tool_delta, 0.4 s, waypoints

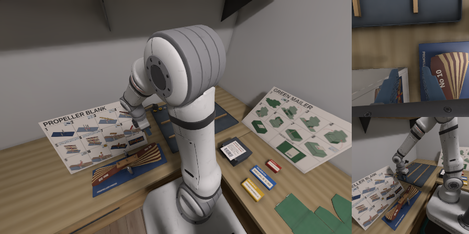R -156 525 409, 14 99 7, 48 -1 -88, 35. Base. Camera 660, 0 71 70, 100 0 0

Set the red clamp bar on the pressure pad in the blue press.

R629421523501503498500 B500500500
